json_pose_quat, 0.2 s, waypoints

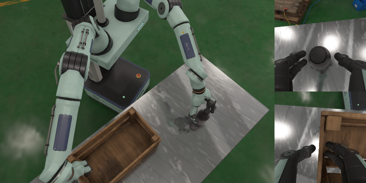R 417 -820 927, 0 1 -100, 33 94 1, 29, tips 0 -26 177, 15 26 178, -15 26 178. L 797 -230 878, 46 -18 -87, -37 -93 0, 88, tips 0 56 176, 15 -54 178, -15 -54 178. Camera 678 -734 1889, -23 39 -89, 86 51 0
{"right": {"position": [0.417, -0.820, 0.927], "rotation": [0.002, -0.166, -0.986, -0.003], "gripper": 0.029, "thumb": [0.000, -0.026, 0.177], "index": [0.015, 0.026, 0.178], "middle": [-0.015, 0.026, 0.178]}, "left": {"position": [0.797, -0.230, 0.878], "rotation": [0.048, 0.948, -0.184, 0.254], "gripper": 0.088, "thumb": [0.000, 0.056, 0.176], "index": [0.015, -0.054, 0.178], "middle": [-0.015, -0.054, 0.178]}}

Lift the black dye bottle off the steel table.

{"right": {"position": [0.417, -0.820, 0.922], "rotation": [0.001, -0.166, -0.986, -0.002], "gripper": 0.015, "thumb": [0.000, -0.016, 0.174], "index": [0.015, 0.018, 0.176], "middle": [-0.015, 0.018, 0.176]}, "left": {"position": [0.797, -0.230, 0.872], "rotation": [0.048, 0.948, -0.184, 0.256], "gripper": 0.081, "thumb": [0.000, 0.050, 0.176], "index": [0.015, -0.048, 0.178], "middle": [-0.015, -0.048, 0.178]}}
